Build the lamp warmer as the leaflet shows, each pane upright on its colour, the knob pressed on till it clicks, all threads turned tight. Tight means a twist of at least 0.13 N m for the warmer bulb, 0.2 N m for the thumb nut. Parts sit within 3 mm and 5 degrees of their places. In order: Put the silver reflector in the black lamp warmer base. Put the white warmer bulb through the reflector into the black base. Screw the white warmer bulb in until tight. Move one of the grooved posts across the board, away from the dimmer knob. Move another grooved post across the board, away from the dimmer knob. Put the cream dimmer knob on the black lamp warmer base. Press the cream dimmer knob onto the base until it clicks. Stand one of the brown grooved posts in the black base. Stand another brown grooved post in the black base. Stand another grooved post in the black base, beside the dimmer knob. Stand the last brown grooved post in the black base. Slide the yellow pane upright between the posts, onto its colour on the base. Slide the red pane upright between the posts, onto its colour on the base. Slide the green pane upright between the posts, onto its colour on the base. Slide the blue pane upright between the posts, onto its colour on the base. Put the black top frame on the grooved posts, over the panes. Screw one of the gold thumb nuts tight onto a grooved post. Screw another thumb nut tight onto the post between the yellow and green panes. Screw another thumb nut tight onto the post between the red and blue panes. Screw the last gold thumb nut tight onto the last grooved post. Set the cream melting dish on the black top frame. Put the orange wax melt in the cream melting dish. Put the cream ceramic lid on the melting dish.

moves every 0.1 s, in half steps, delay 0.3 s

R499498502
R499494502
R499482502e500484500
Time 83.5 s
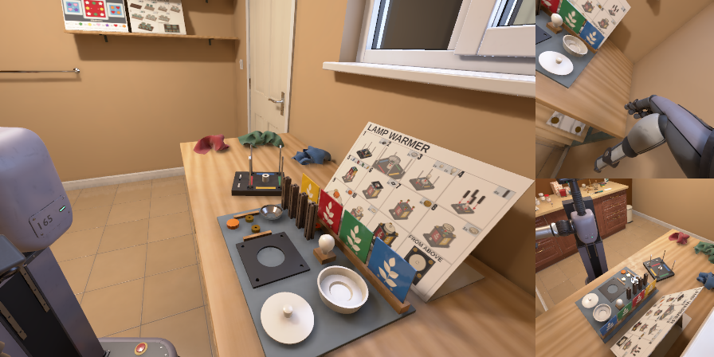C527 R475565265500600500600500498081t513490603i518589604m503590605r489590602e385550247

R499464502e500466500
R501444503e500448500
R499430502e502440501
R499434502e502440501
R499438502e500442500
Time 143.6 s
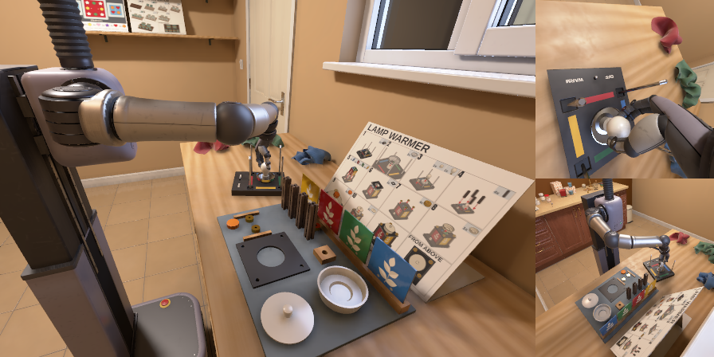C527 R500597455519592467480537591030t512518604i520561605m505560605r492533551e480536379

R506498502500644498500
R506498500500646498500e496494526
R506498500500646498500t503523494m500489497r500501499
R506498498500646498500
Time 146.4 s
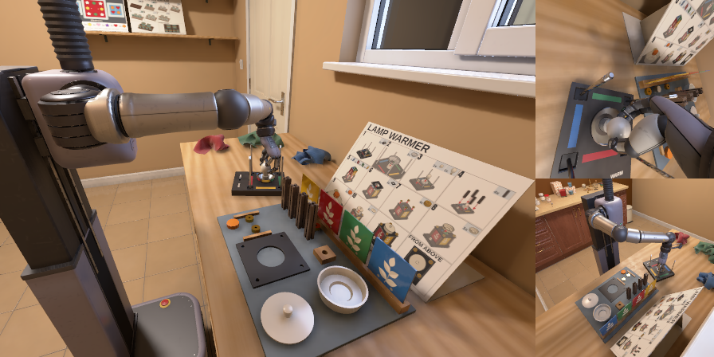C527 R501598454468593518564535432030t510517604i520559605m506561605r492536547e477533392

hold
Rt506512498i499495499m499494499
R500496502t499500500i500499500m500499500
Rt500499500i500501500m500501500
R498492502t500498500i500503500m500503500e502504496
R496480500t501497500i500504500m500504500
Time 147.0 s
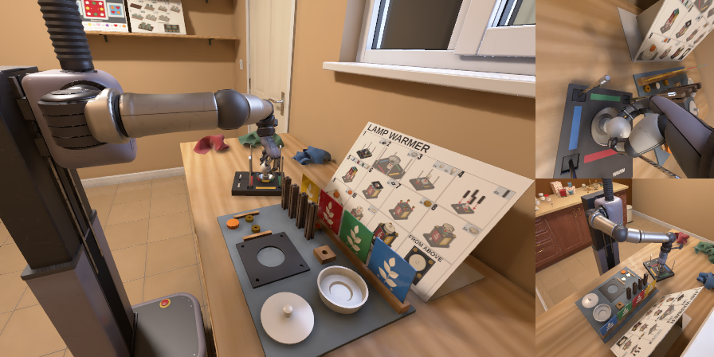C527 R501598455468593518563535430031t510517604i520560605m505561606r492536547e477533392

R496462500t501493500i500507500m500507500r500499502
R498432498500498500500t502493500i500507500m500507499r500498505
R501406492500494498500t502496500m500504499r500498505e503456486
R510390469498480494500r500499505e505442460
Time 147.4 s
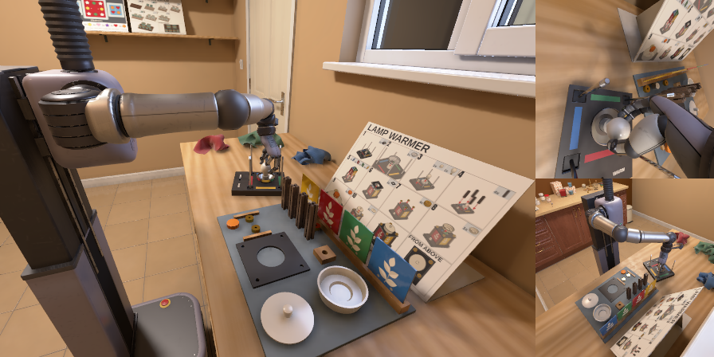C527 R502596455468593519562536430038t510514605i521564605m505565606r492536547e477533392

R518392445495462488500t501500500i499501500e509440437
R528412420493446484500r500500502e509444409
R533438405493436480500r500500502e508456391
R535464397494432478500r500500501e505474377
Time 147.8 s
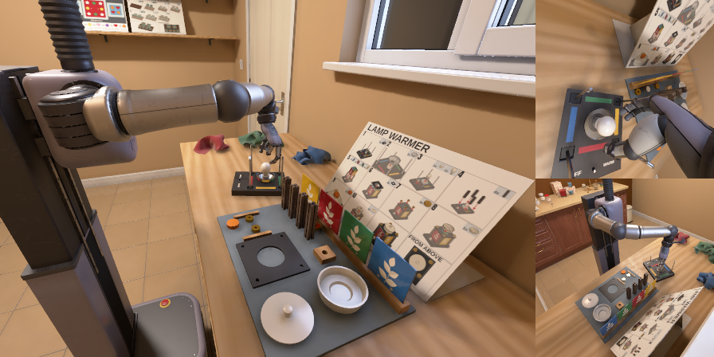C527 R503582452468593516567534434049t512508605i521570605m505570605r492534553e478525387

R534480395498428478500
R534494393500428478500
R534502393502428478500
R534512393504428476500
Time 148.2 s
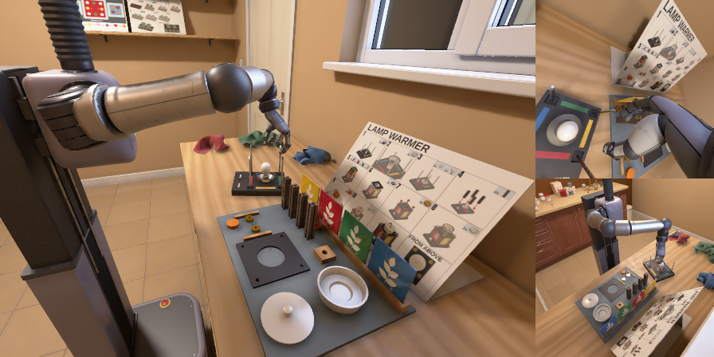C527 R508572437475597503588524460049t512508605i520570605m505570605r492534555e479519368

R534518395506430477500e455530355
R531522403507436479500e450538369
R526524414507444483500
R519526434507456485500
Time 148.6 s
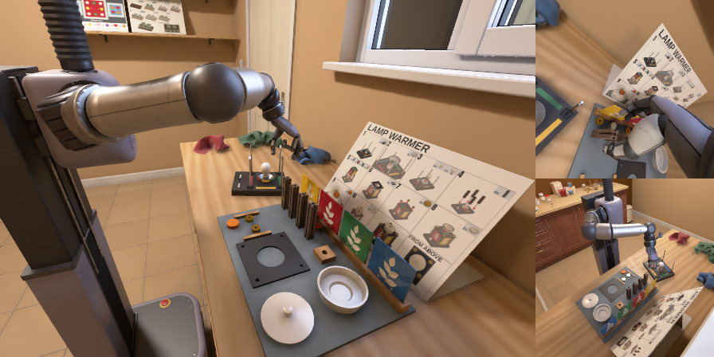C527 R515573420488599498599512499049t512508605i520570605m505570605r492534555e474520345

R515524453505468490500
R508518473504480494500
hold
hold
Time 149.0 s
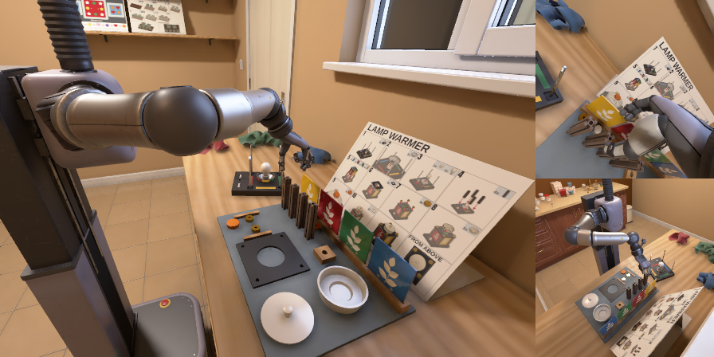C527 R520577406498600499596502529049t512508605i520570605m505570605r492534555e467526329

hold
hold
hold
hold
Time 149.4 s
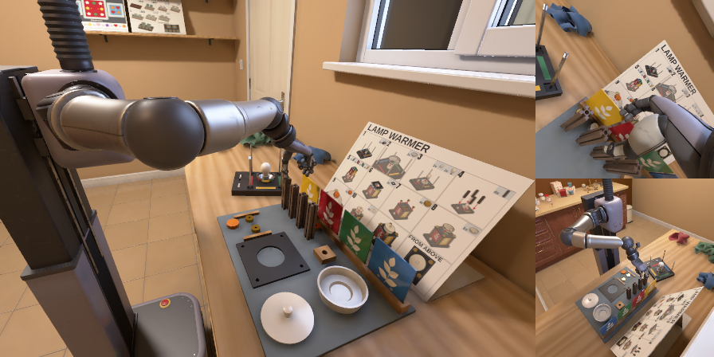C527 R521579404500600500594500535049t512508605i520570605m505570605r492534555e466527327

R498506502t500508500i500492500m500492500
R496512502t500503500i500499500m500499500
R496520502t501510499i500496499m500496499r500500499
R496522502t500504500i500494500m500495500r500500501
R498534502t500504500i500495500m500496500r500500501
R498544502498500500500t500502500i500496500m500496500
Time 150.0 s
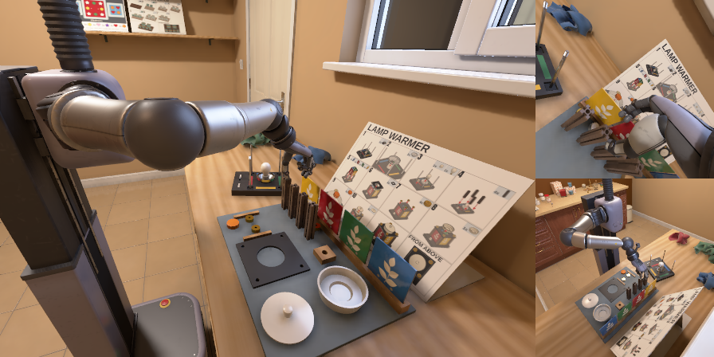C527 R520581404500600500594500535040t513514604i520566605m505567605r492534555e466527327

R498546502t500505500r500500499
R498538502t501513497i500494499m500494499r500500497
Rt500502500i500499500m500499500r500500499
Rt500496501m500500501r500500501
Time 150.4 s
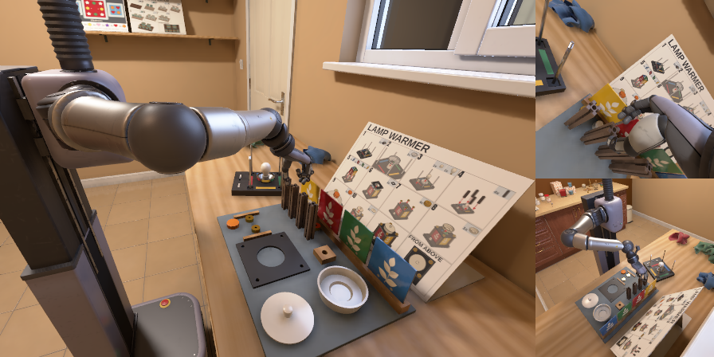C527 R520587404500600500594500535029t513519604i520560605m505561605r492534556e466529328

R498502502i500503500
hold
Ri500501500
hold
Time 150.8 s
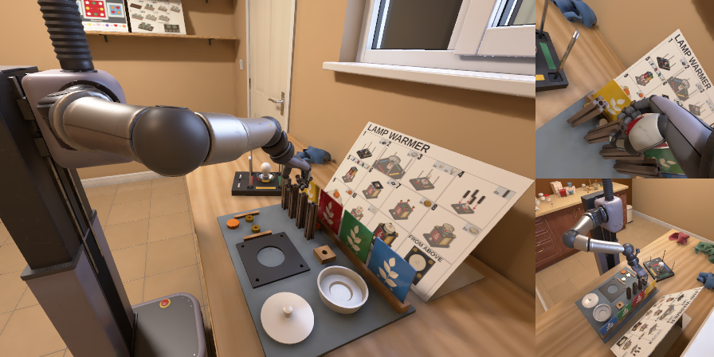C527 R520590404500600500594500535027t513520605i520559605m505560605r492534555e467530328

Rt500507500i500496501m500495500
Rt500507500
Rt500506500i500495500m500494500
Rt500506500i500493500m500494500
Rt500501500i500494500m500499500
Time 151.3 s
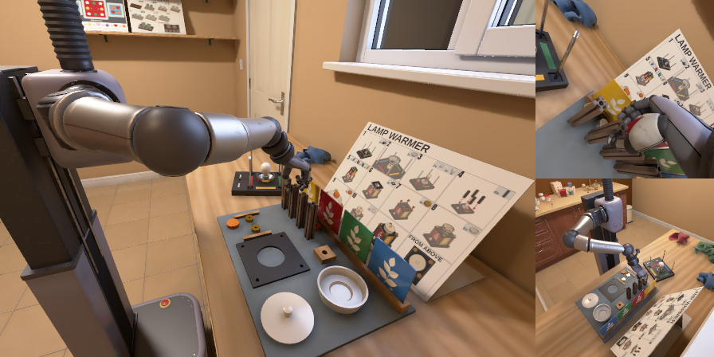C527 R520590404500600500594500535021t513524605i520558606m505556606r492534556e467530329

Rt500503499i500498499m500498499
Rt500509497i500498498m500496498r500500499
Rt501515495i499496498m500494497r500500497
Rt502517494i499493498m500492497
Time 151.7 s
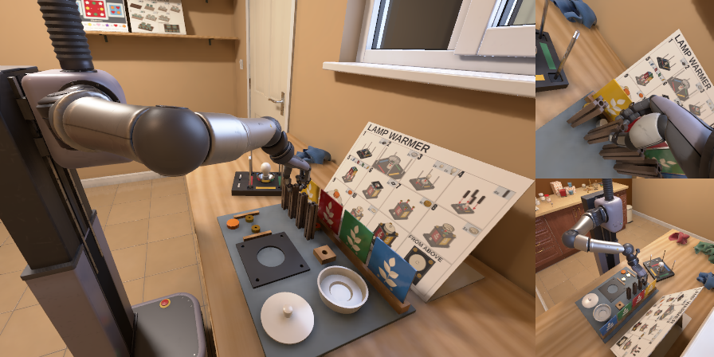C527 R520590404500600500594500535017t513524605i520553606m505554606r492534556e467530329

Rt501516495i499492498r500500498
R498488500t501515495m499492497r500500498
R498472500r500500498
R498444502r500500498
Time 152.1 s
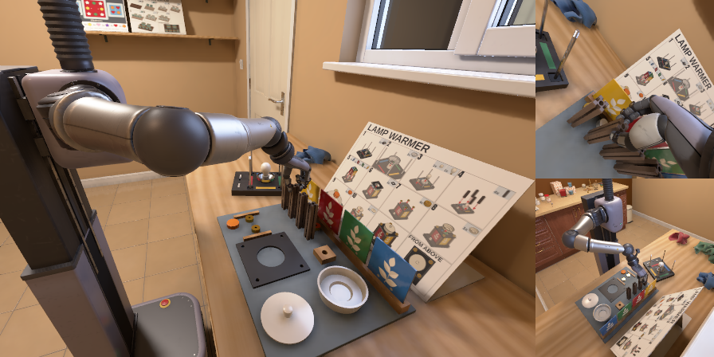C527 R520590404500600500594501535015t513527604i520554605m506554605r492534553e467530329

R496418502e491482491
R486392507r500500498
R471372512
R444388524
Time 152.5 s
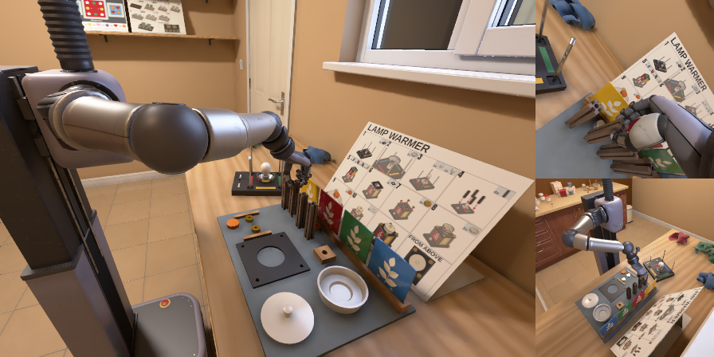C527 R520583404500600500594500535015t513526604i520554605m505554605r492534550e466528328

R414432536500502500500r500501498
R403500539
R414564534
R440602524e513534507
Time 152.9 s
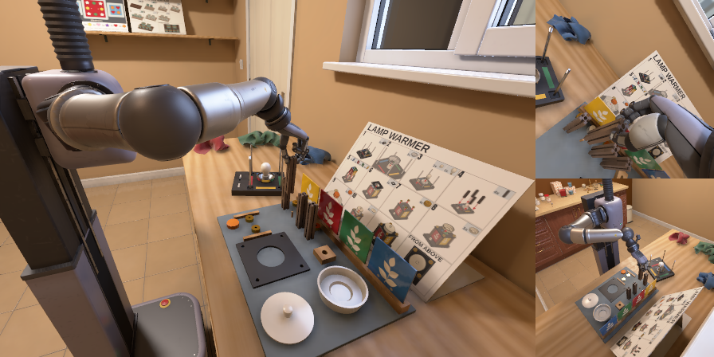C527 R513566407500600500594500535015t513527604i520554605m505554605r492534548e465522327

R463612515r500501499
R480594507
R490568505
R494542502
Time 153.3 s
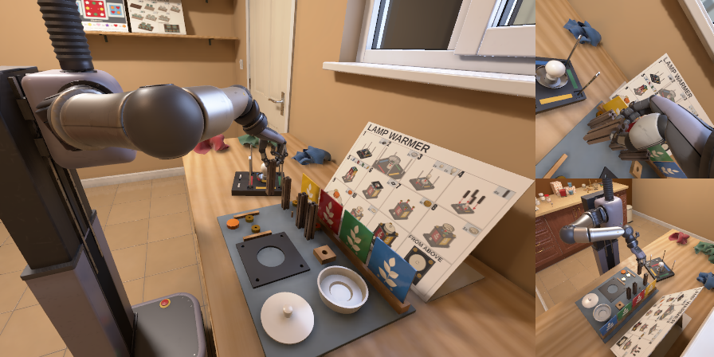C527 R502578411500600500594500534015t513527604i520554605m505554605r492535547e466526329

hold
hold
hold
hold
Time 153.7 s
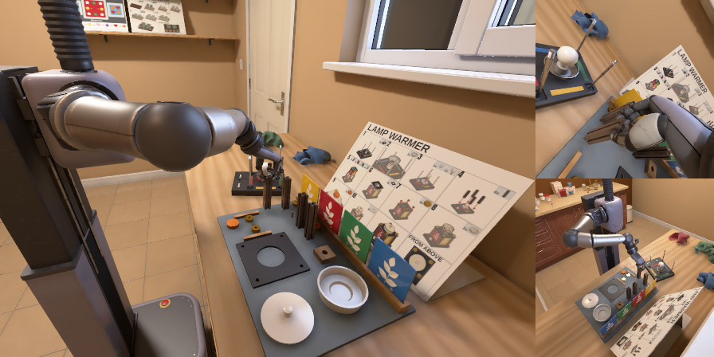C527 R501588411500600500594500534015t513527604i520554605m505554605r492536546e467529330

hold
R500500502
hold
R500506500
R500510500
R498512500
R498512502
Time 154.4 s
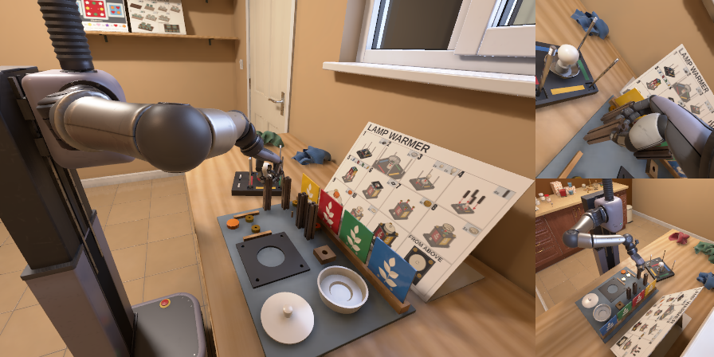C527 R501588411500600500594500534015t513527604i520554605m505554605r492536546e468529330

hold
hold
R498498500
hold
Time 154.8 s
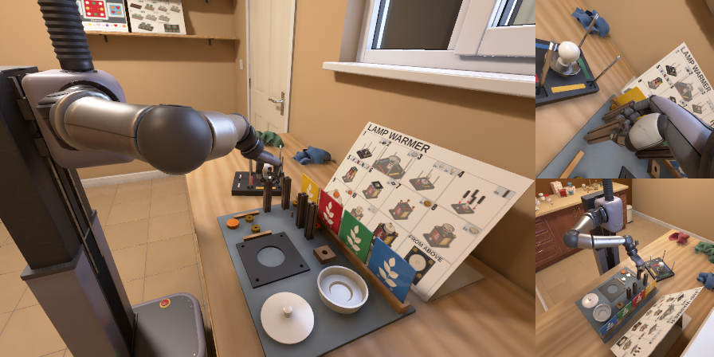C527 R501590411500600500594500534015t513527604i520554605m505554605r492536546e468530330

hold
R500498502
hold
hold
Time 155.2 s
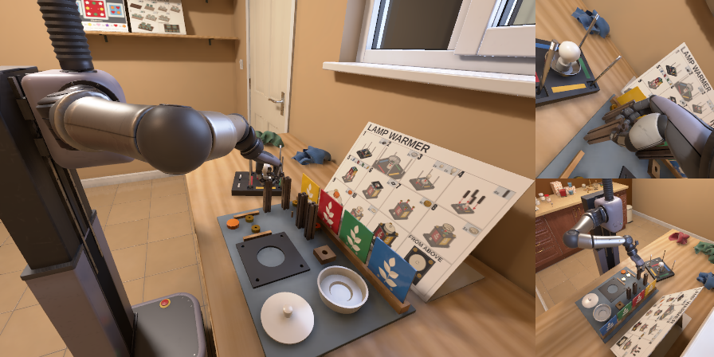C527 R501590411500600500594500534015t513526604i520554605m505554605r492536546e468529330

Rt501508498i499495499m500495499
R498496502t500501500i500499500m500499500
Rt500499500i500501500m500501500
R498494502t500498500i500503500m500503500
R498482502t500497500i500504500m500504500
R500466500t500494500i500505500m500505500r500499502
R513446489i500503500r500499504
R532436474r500499504
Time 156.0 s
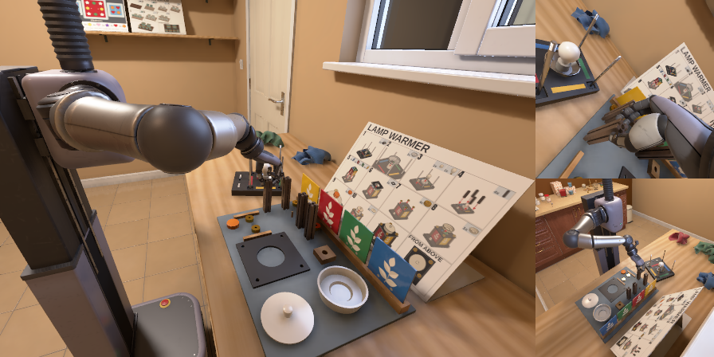C527 R501589411500600500594500534020t513524605i520556606m505556606r492536546e468529330

R562444449r500499505
R587462429r500499505
R596480421
R591492423500498498500r500500502
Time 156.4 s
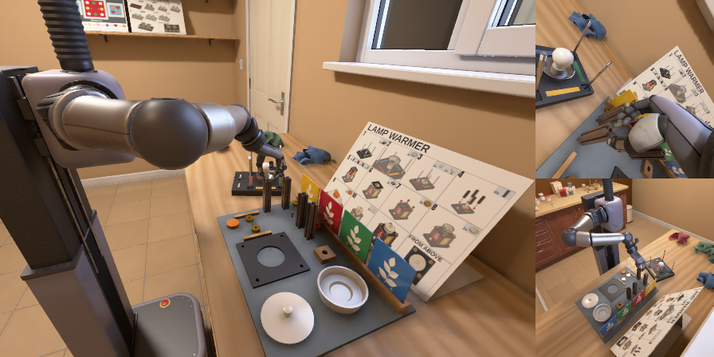C527 R504582409500600500594500534029t513519605i520560606m505560606r492535550e465526327

R574498438
R553500454
R530500474
R515500487
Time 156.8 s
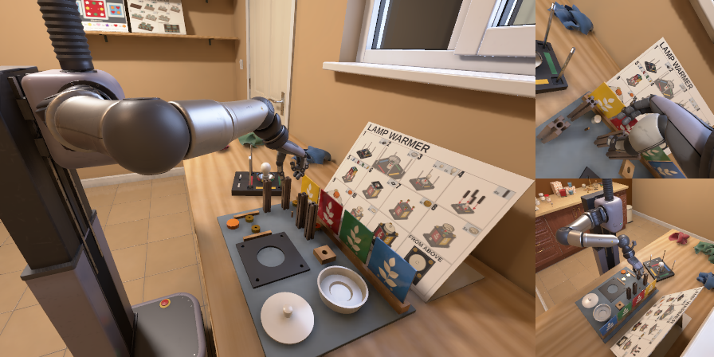C527 R519578397500600500594500535029t513518605i520560606m505560606r492534555e461527322

R504500498
hold
hold
hold
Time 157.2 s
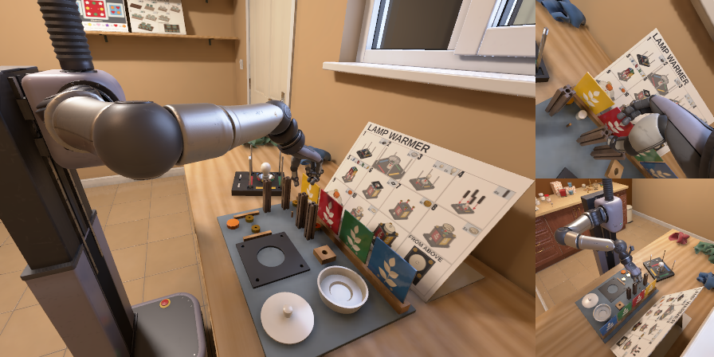C527 R525579392500600500594500535029t513518605i520560606m505560606r492534555e460527321

hold
R498512502
R498528502
R498546502e504520502
R500554500
R498550500
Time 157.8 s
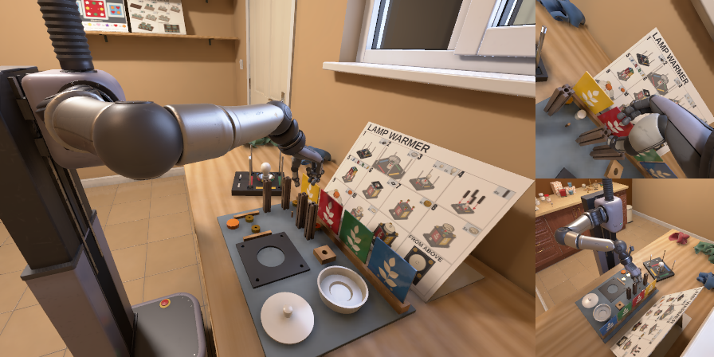C527 R525579392500600500594500535029t513518605i520560606m505560606r492534555e461527321

R498538500
R498524502
hold
hold
